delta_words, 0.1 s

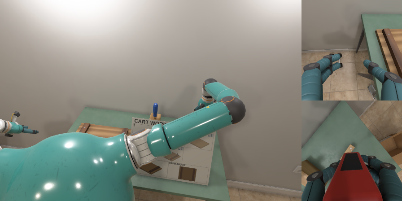R 322 697 767, 4 100 1, 65 -2 -76, 35, tips 0 -26 144, 12 27 146, -12 27 146. L -642 752 705, 16 78 61, 97 -1 -25, 56, tips 0 37 145, 12 -36 147, -12 -36 146. Base. Camera 886, 2 60 80, 100 -3 0

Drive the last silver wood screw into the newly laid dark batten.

R right 1 down 3 away 2 close 15t500534485i500471490m500473491 L right 0 open 1t500500500i500500500m500500500 B500500500
